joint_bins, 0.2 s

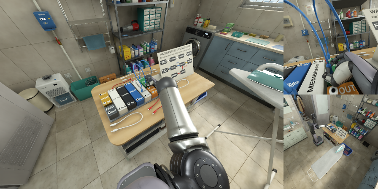R joints 99 21 -31 62 -53 70 112, 635 -345 852, 45 77 -46, 89 -42 17, 2, tips 18 28 90, 16 48 92, 6 38 52, -8 37 47. Torso joints 704. Base. Head -28 48. Camera 119 -37 1375, 59 -32 -74, -47 -88 0

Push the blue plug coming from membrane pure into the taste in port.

127 128 130 129 132 129 120 0 128 128 128 128 128 128 128 128 128 128 128 128 128 128 128 128 128 128
